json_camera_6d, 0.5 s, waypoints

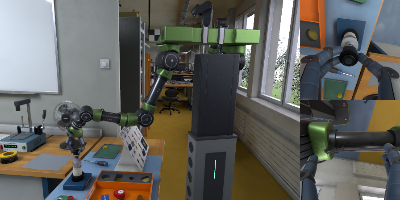R 538 -334 1459, -1 98 18, -18 -18 97, 126, tips 0 -75 145, 12 74 147, -12 74 147. L -431 296 1173, -1 98 18, -100 -1 3, 27, tips 0 22 145, 12 -22 146, -12 -23 146. Base. Camera 1558, 1 -98 -18
{"right": {"position": [0.538, -0.334, 1.459], "rotation": [-0.984, 0.026, -0.179, -0.181, -0.179, 0.967], "gripper": 0.126, "thumb": [0.000, -0.075, 0.145], "index": [0.012, 0.074, 0.147], "middle": [-0.012, 0.074, 0.147]}, "left": {"position": [-0.431, 0.296, 1.173], "rotation": [-0.030, 0.180, -0.983, -1.000, -0.011, 0.029], "gripper": 0.027, "thumb": [0.000, 0.022, 0.145], "index": [0.012, -0.022, 0.146], "middle": [-0.012, -0.023, 0.146]}, "base": [0.000, 0.000, 0.000]}

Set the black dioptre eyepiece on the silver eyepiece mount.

{"right": {"position": [0.538, -0.334, 1.458], "rotation": [-0.984, 0.026, -0.179, -0.181, -0.179, 0.967], "gripper": 0.126, "thumb": [0.000, -0.074, 0.146], "index": [0.012, 0.074, 0.147], "middle": [-0.012, 0.074, 0.147]}, "left": {"position": [-0.432, 0.317, 1.174], "rotation": [-0.048, 0.181, -0.982, -0.999, -0.018, 0.046], "gripper": 0.014, "thumb": [0.000, 0.014, 0.143], "index": [0.012, -0.014, 0.144], "middle": [-0.012, -0.013, 0.143]}, "base": [0.000, 0.000, 0.000]}
